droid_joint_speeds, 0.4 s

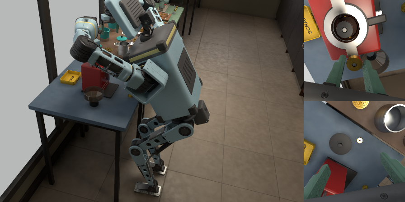R joints 158 53 -99 110 -63 101 103, 446 -258 1055, 1 0 -100, -70 -71 -1, 95. L joints 155 22 -99 102 120 -88 140, 445 58 1022, 0 0 -100, -89 46 0, 33. Torso joints 330. Base. Camera -181 1442 1837, 14 -79 -59, -97 -23 9

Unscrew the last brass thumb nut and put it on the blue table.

[0.01, 0.00, 0.00, 0.00, 0.00, 0.01, 0.00, 0.13, -0.27, 0.01, 0.33, -0.01, -0.19, -0.25, -2.09, 0.70, -0.003, 0.000, 0.000, 0.000]
